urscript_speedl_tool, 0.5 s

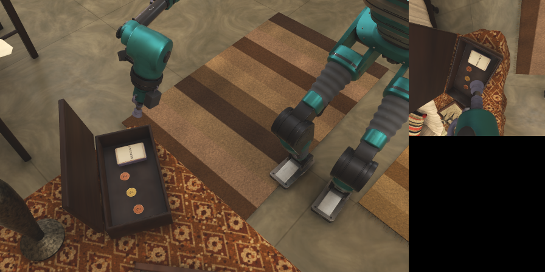R -162 622 513, -31 94 -15, 57 31 76, 40. Camera 783, 0 81 58, 100 0 0

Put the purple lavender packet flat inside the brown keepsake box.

halt
